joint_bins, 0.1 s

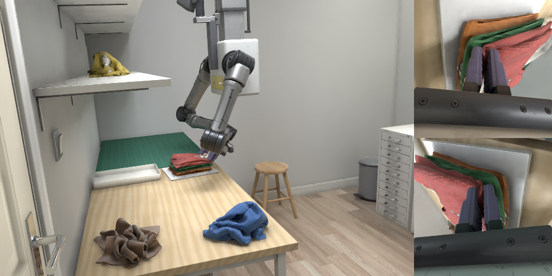R joints 30 30 -120 125 -26 -98 17, 176 -92 68, 64 8 -76, -76 -9 -65, 8. L joints 30 15 -121 118 -15 -114 31, 161 37 68, 65 8 -76, 75 9 65, 8. Torso joints 479. Base. Camera 601 1742 576, -24 -95 -22, -96 26 -6

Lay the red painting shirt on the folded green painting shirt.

128 128 128 129 128 128 128 61 126 129 130 129 126 128 125 14 128 128 128 128
